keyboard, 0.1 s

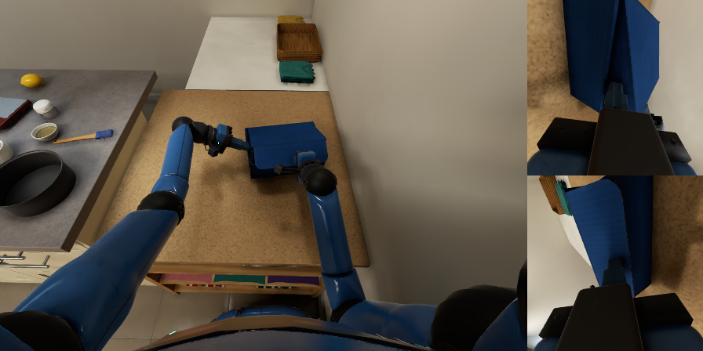R 116 606 502, -11 57 81, 8 82 -57, 0. L -66 636 587, 86 50 11, 50 -86 7, 0. Base. Head -3 54. Camera 752, 0 81 58, 100 0 0

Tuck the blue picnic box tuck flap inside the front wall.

L> d1 w1
